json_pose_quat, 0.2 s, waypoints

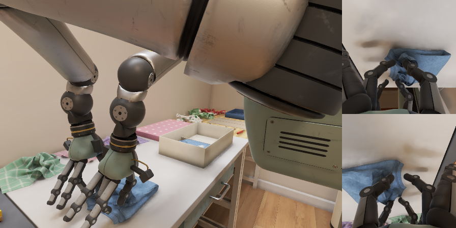R 395 180 41, 11 7 -99, -2 100 6, 20, tips 0 -20 145, 23 100 132, 0 18 146, -23 103 129. L 491 166 45, -21 -5 -98, 1 -100 5, 14, tips 0 17 145, 23 -103 129, 0 -15 147, -23 -103 129. Base. Camera 66 456 352, 54 -82 -19, -83 -55 5
{"right": {"position": [0.395, 0.180, 0.041], "rotation": [0.056, -0.009, 0.998, 0.033], "gripper": 0.020, "thumb": [0.000, -0.020, 0.145], "index": [0.023, 0.100, 0.132], "middle": [0.000, 0.018, 0.146], "ring": [-0.023, 0.103, 0.129]}, "left": {"position": [0.491, 0.166, 0.045], "rotation": [0.027, 0.994, 0.002, -0.106], "gripper": 0.014, "thumb": [0.000, 0.017, 0.145], "index": [0.023, -0.103, 0.129], "middle": [0.000, -0.015, 0.147], "ring": [-0.023, -0.103, 0.129]}, "base": [0.000, 0.000, 0.000]}

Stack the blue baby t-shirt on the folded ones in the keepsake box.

{"right": {"position": [0.395, 0.181, 0.043], "gripper": 0.021, "index": [0.023, 0.103, 0.128], "middle": [0.000, 0.018, 0.147], "ring": [-0.023, 0.102, 0.129]}, "left": {"position": [0.492, 0.166, 0.046], "thumb": [0.000, 0.018, 0.146], "index": [0.023, -0.102, 0.129], "middle": [0.000, -0.015, 0.146], "ring": [-0.023, -0.102, 0.129]}}
